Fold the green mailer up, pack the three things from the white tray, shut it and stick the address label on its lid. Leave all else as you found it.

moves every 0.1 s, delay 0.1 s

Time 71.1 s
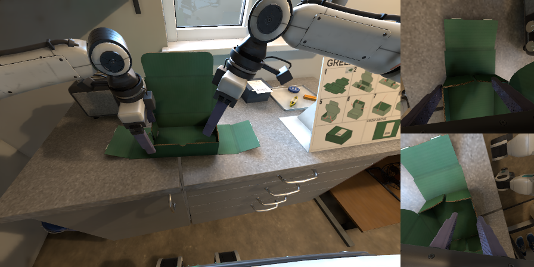C547 R510575324468595501457487411047e600524294 L460589329499599516484484597114e394528283 E495547

R555511509491536494487
R555515508490535492500e521498481
R556518507490535490489
R557518506490535489500
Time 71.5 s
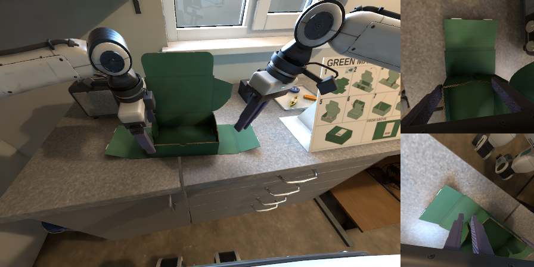C547 R538580327477597504412481455008e615526281 L460589329499599516484484597114e394528283 E495547

R550526505491530490495
R538541504494521492500
R524539503497511495500
R510520501499504498500
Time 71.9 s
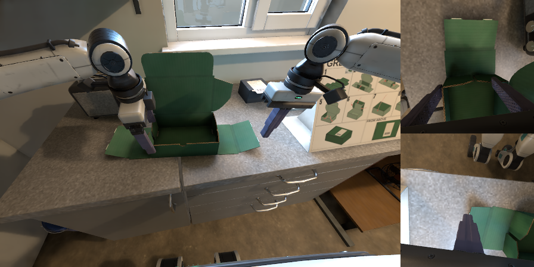C547 R556591328490599500401490493000e619529278 L460589329499599516484484597114e394528283 E495547

hold
hold
hold
hold
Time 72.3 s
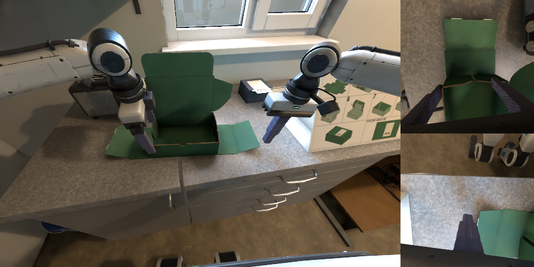C547 R559596328491600500400491496000e620531277 L460589329499599516484484597114e394528283 E495547

hold
R499501502
hold
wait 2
R498513503500500503500
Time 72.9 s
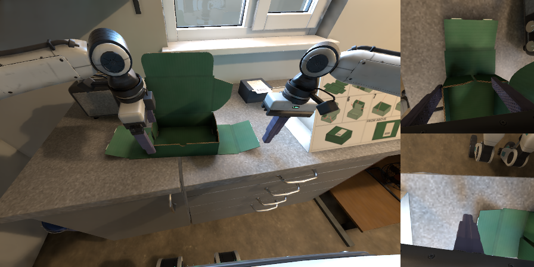C547 R559596328491600500400491496000e619531278 L460589329499599516484484597114e394528283 E495547

R496523506499500505500
R494517505499500506500e502504498
R489505502500500508500
R486494500500500513500
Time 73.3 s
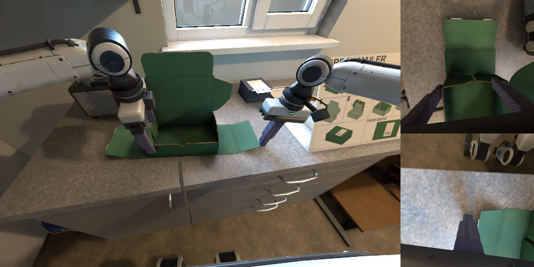C547 R556602330484599499401484496000e620533277 L460588329499599516484484597114e394528283 E495547

R484489499499500518500
R482488500498500522500
R477488500498500524500
R474488500499500522500
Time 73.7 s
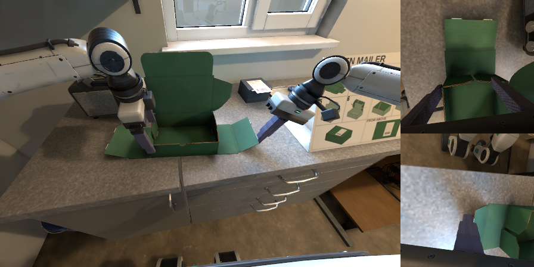C547 R549598329457590498410456497000e624535272 L460588329499599516484484597114e394528283 E495547

R474487500500500517530
R480487500500500511500
R486487500499500506540
R488487500499500504540
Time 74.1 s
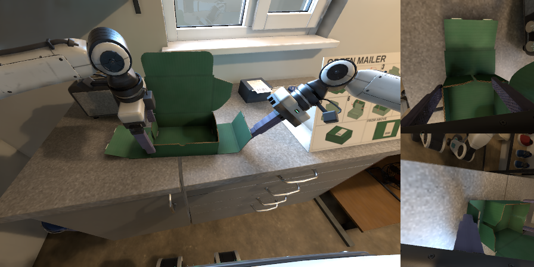C547 R540591329438578498422438497000e625538269 L460588329499599517484483597114e394528283 E495547

R487488500500500504540
R483490500500500505528
R478492499499500506500
R469496499499500508500e495500508
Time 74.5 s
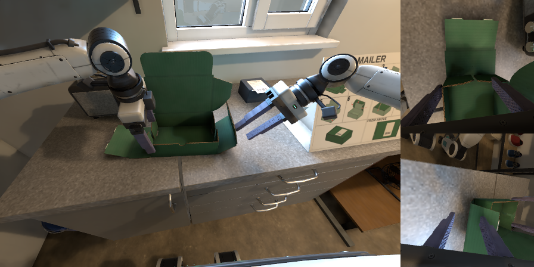C547 R534586329432573497427432497059e625539271 L459588330498599517484483597114e394528283 E495547

R459501498499500508500
R459502499
R467503498500500498485
R472503498500499491500
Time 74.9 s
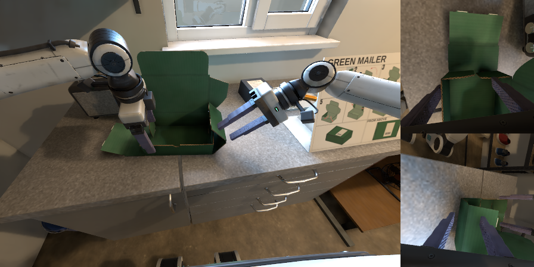C547 R519585328427568497432426498060e622539275 L459589330498599517484483597114e394528283 E495547

R476506498500499484500
R486511499501500476500
R496516499501500471500e462469529
R500518500502500469500
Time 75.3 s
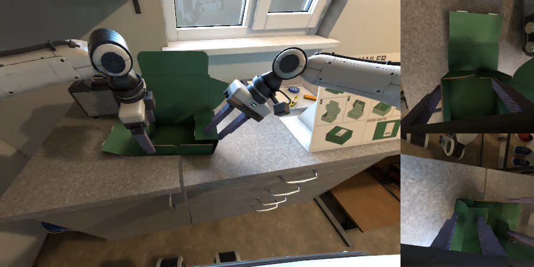C547 R510587328451587498413451496046e607529290 L460589330498599517484483597114e394528283 E495547

R502523500501500467494 L500507498496501499500
R505531500500500464500
R511540500500500461500 L500508498
R500502503499500501500e503501499 L500502503500500500500
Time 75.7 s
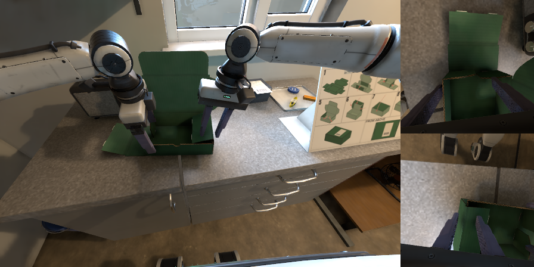C547 R508587329485599501401485496041e590520299 L460589330499599517485483597114e395528284 E495547

R500504503499500512500
R503505503501500503500
hold
hold
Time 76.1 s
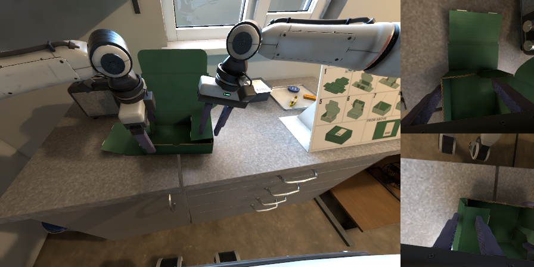C547 R507586329478598500402478496040e590519297 L460589330498598518485482597113e394528283 E495547

L501502500498500500500
hold
hold
L501499500
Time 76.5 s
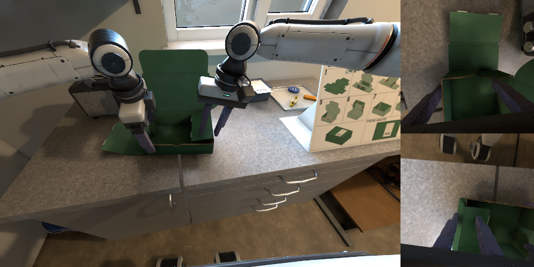C547 R507586329479598500402479496040e590519297 L460589330498598517485482597113e395528283 E495547

L501496500
L500496500
hold
R503505499
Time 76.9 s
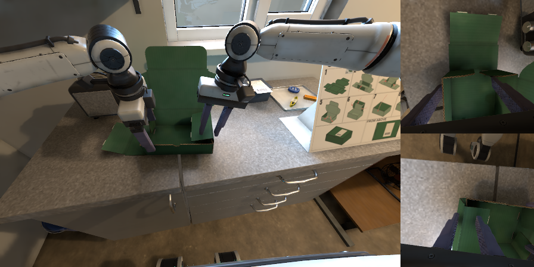C547 R507586329479598500402479496040e590519297 L460588330499599517485483597113e395527283 E495547

hold
L500499500500500500509
L500492501
L499485501500501500511
L492489500498509501500
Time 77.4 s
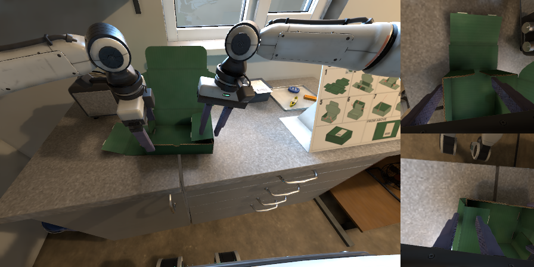C547 R507586329479598500402479496040e590519297 L460586330499599517485483597113e395527283 E495547

L484496499495517501500
L480500499494520501500
L481501500495520501500
L487501507495514501500
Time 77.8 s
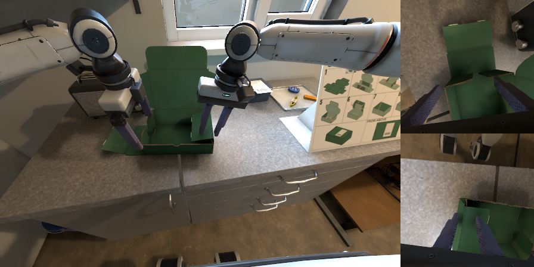C547 R507586329479598500402479496040e590519297 L454583330500599511506489599124e392527281 E495547

L494501513496507501500
L499506510498503501500
L500511502
L500511497
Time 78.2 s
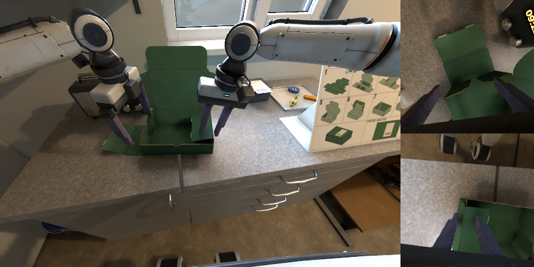C547 R507586329479598500402479496040e590519297 L450584333500600505521495598124e393528282 E495547

L500510494500499500503
L501511492498498500500
L502512492498495500500
L505512495498489500500e501501501
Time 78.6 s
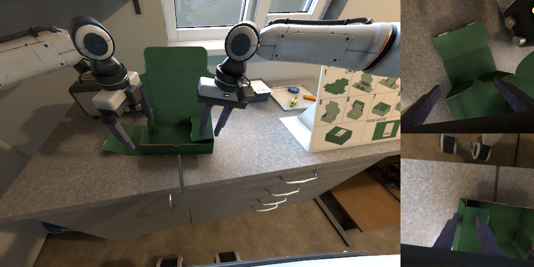C547 R507587329479598501402479496040e590519298 L451586332501600508519492598127e391529281 E495547

L507511498498483499500e505500504
L509510500498480499500e506501505
L508511500498481499500e506502505
L505511500498488500500
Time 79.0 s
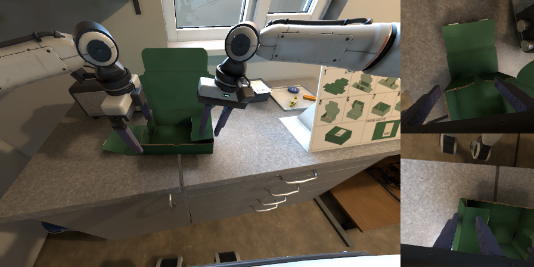C547 R507587329479598501402479496040e590519298 L454587331501599511498489599127e392528282 E495547

L501512500497495500492
L499511502
L498511504495500500485
L498510506
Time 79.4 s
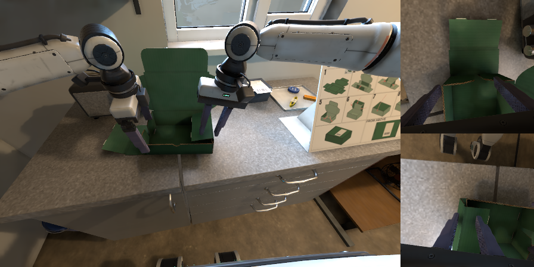C547 R507586329479598501402479496040e590519298 L456588331500599513488487598118e393528282 E495547

L498508505
hold
hold
L499508501
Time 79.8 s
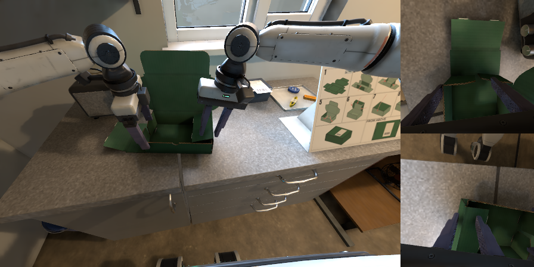C547 R508587329480598500402480496040e590519298 L455588333500599512489488599111e394528283 E495547

hold
hold
R500502502499502499500 L499508502497498499496
R498502503499505500500 L499508503497498499492
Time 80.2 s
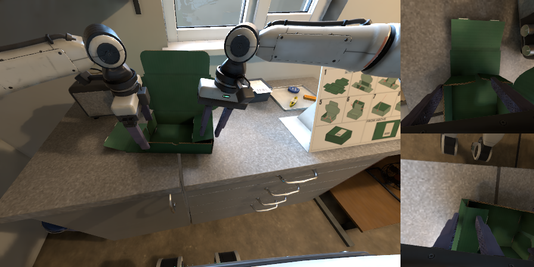C547 R508587329480598500402480497040e589519298 L455588333500599512488488599111e394528283 E495547

R498502504499506500500 L498508503
R498502504499505500500
R499502503500503500500 L498508499
hold
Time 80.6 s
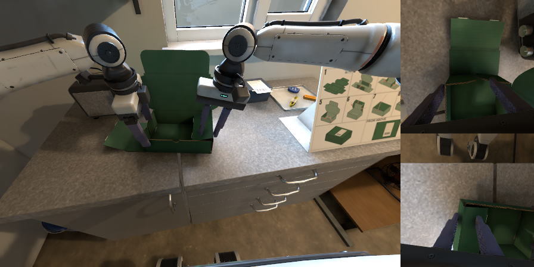C547 R507587329480598500402480504040e589519298 L455588334500599512488488599104e394529283 E495547

R500507502
R500512501
R500510501
hold
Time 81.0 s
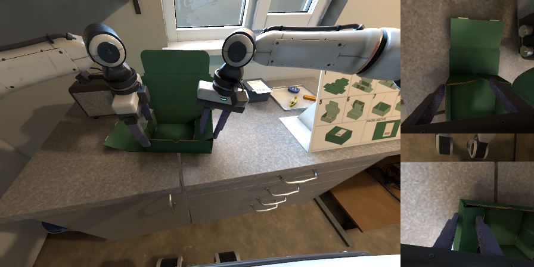C547 R507590329480598501402480504040e589520298 L455588334501599512488488599104e394529283 E495547

hold
hold
R500508502499501498500
R500515502499501494500
R501518501499501484500
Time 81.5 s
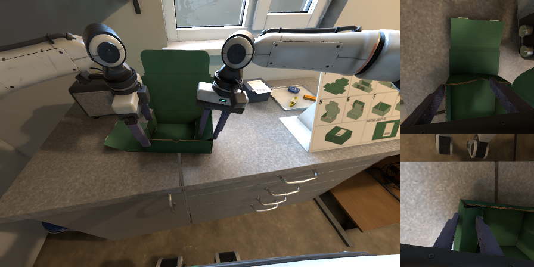C547 R507591329481598501402481504040e588521299 L455588334501599512488488599104e394529283 E495547

R502517501499500475500
R505516501500500473500e443491509
R509514500500500477500e454495504
R508508501500500487500
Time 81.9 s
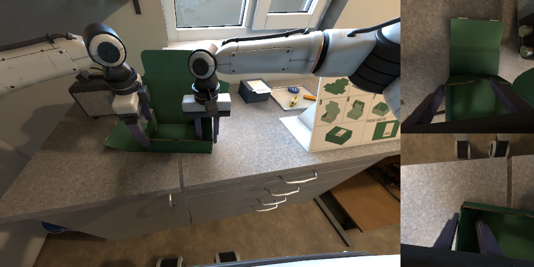C547 R508598329511599499401511505040e569519303 L456588334501599512488488599104e394529283 E495547

hold
hold
R502503501500500499500
hold
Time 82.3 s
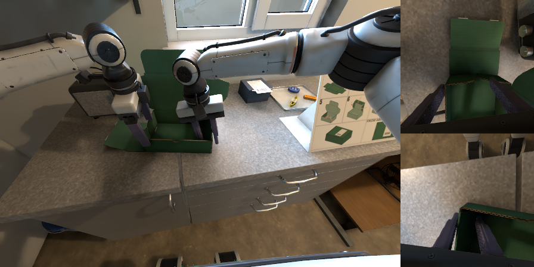C547 R509599329522598499403522505040e563518304 L455588334501599512488488599104e394529283 E495547

R502503501
R502503501499500499480
R502503501500500499500 L498502498496499496500
R502503501501500500460 L498494498496499490504
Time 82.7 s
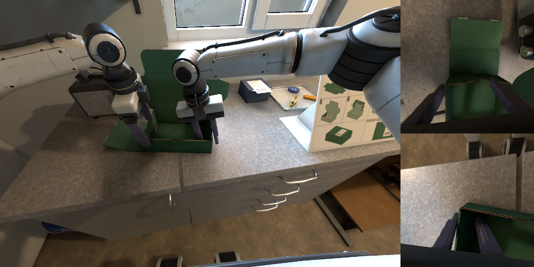C547 R509599329523597499403523505040e562518304 L455588334501599512488488599104e394529283 E495547

R502503501502499500500 L498487497497499487500
R502504500502499499500 L500481499498499486481
R504504500504499497500 L507480502494493483500
R506504499506499495500 L515481508489484478460
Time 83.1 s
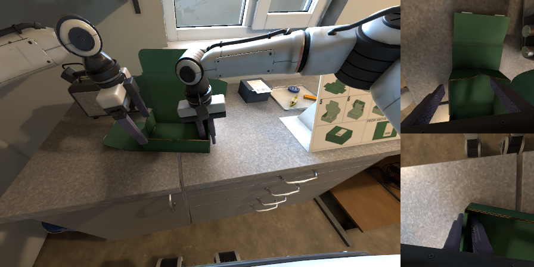C547 R509599330519598501402519505019e565517303 L455583333517598509485494599108e388530278 E495547

R507504499507498494500 L524486513485476479460e505504505
R508505500506498494500 L530492516482471485460
R508505501504499496500 L535496517480469489462
R508506501502499499500 L537498517479469490460
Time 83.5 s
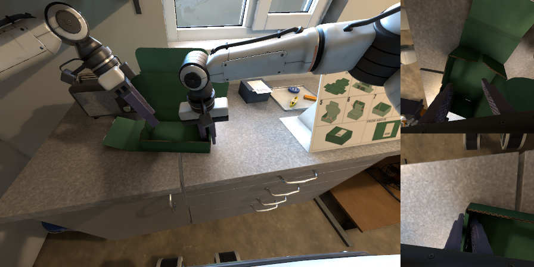C547 R510599329517598511401516505017e569515302 L465577338543590499456522587068e391532281 E495547

R505505501502500501500 L541501514478470491460
R504504502504500501500 L548504510477470491460
R501503503505499502500e497498500 L554506508477471490479e524506514
R496502503505497502500 L559511506476473490492e527508515
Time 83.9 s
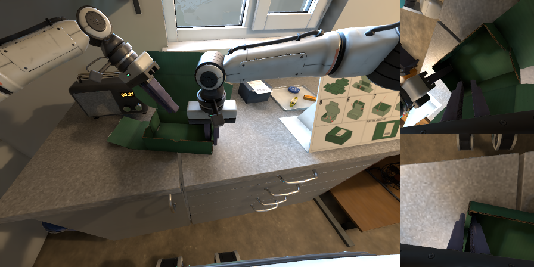C547 R512600329506599509400506507011e578517301 L481574345557582497427552545008e400533288 E495547

R498503502503497499500 L564518505480480490500e530516515
L562515503489487491500e528515512
R501503501502499498500 L542512500495494494500
L516505500
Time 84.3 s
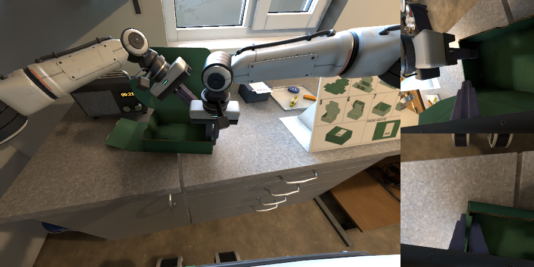C547 R511599329502599512400501506008e580517300 L508579346568573495427568505000e413538293 E495547

hold
hold
R501503501502499498509 L500509500
L500518500
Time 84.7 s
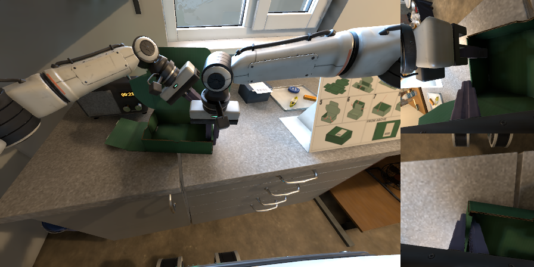C547 R511599329502599512400501506008e580517300 L512580346570572495428570503000e414539294 E495547

R501504501 L499518500
L499517500
R500504500502499499509 L499520500
R500505500 L499523499
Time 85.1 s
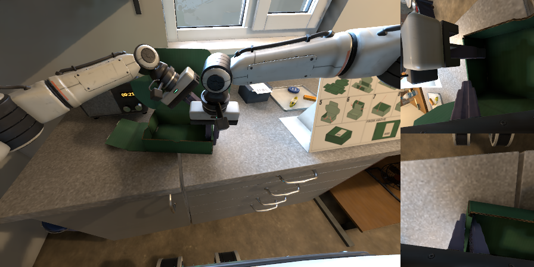C547 R511600330502599513400502506010e580517301 L512584347571570496430571503000e414542294 E495547

R500505500
R500506500
R500506500
R500506500
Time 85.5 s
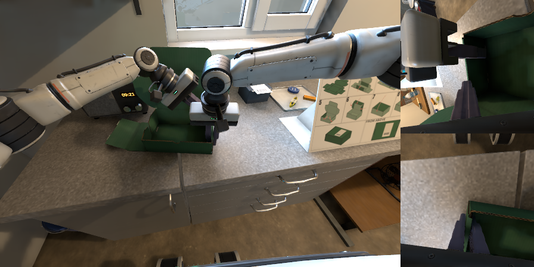C547 R511600330502599515400502505010e580517301 L512584347572569496431573503000e414543294 E495547

R500507500
hold
hold
hold
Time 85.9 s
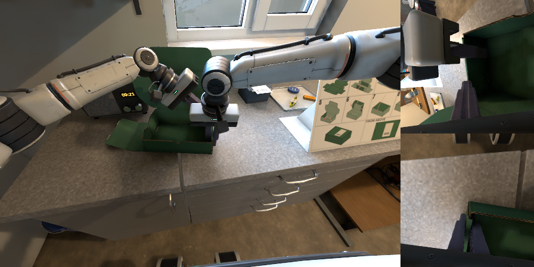C547 R511601330502599515400502505010e580517301 L512584347573569496431573503000e414543294 E495547

hold
R500505500499499499490
L499516500
R500504500499500500514 L499511500
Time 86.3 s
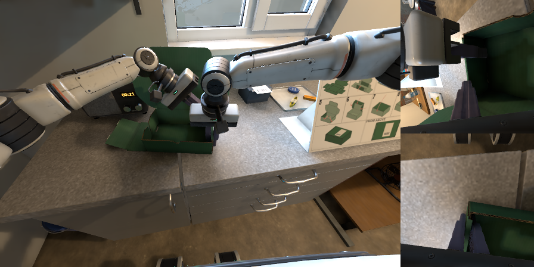C547 R511601330503599515400502505010e579517301 L512584347572569496431573503000e414543294 E495547

L499510500
R500504500499499499500
L500509499
hold
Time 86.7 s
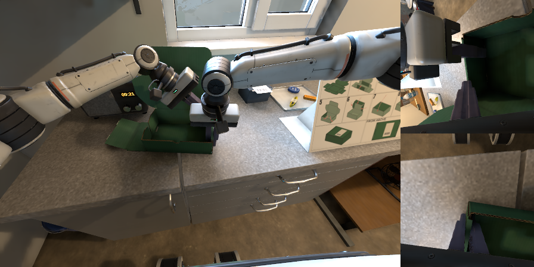C547 R511601330502599514400501506009e580517301 L512584347571570495430571503000e414542294 E495547

R500501501
R501496500
R500479499
R499461497
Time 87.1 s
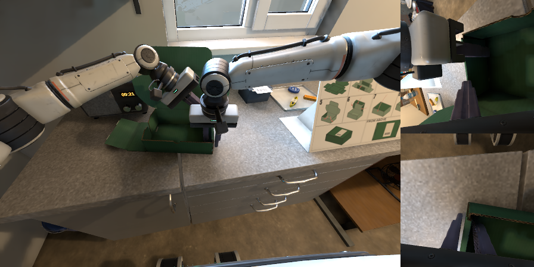C547 R511601329503599514400503505024e579517301 L512584346571570496430571503000e414542294 E495547

R499453495
R500457495
R506477502
R513497508e509498496
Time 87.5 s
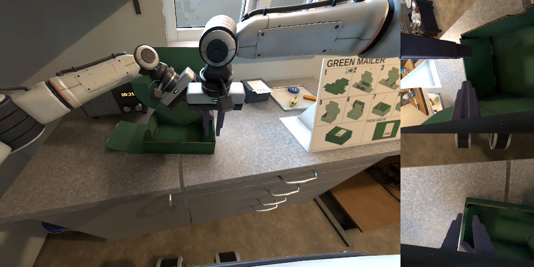C547 R511583327503599514400503505024e581509298 L512584347571570496430571503000e414542294 E495547

R510509507e507503499
R504513504e502504501
R501515502
R500515501
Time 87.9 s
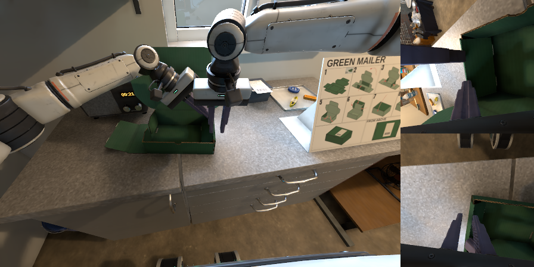C547 R514584329503599514400502505024e583510297 L512584346571570496430571503000e414542294 E495547

R501516501
hold
hold
hold
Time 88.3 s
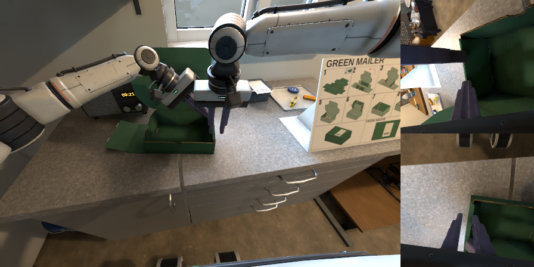C547 R514584330502599514400501505024e584510298 L512584347571571496429571503000e414542294 E495547

hold
hold
hold
hold
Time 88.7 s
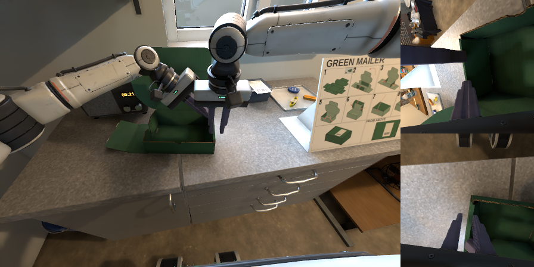C547 R514584330502599514400501505024e584510298 L512584347571571496429571503000e414542294 E495547

hold
hold
hold
hold
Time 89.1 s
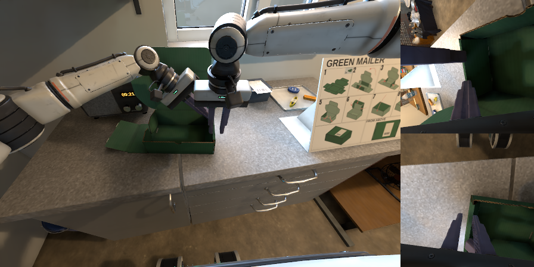C547 R514584330502599514400501505024e584510298 L512584347571571496429571503000e414542294 E495547

hold
hold
hold
hold
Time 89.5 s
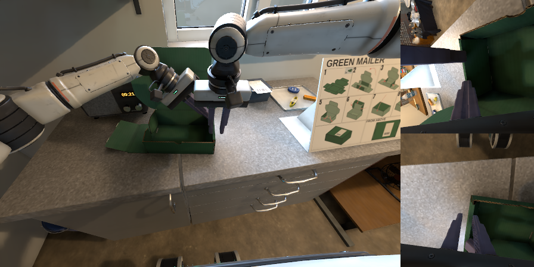C547 R514584330502599514400501505024e584510298 L512584347570571496429571503000e414542294 E495547

hold
hold
hold
hold
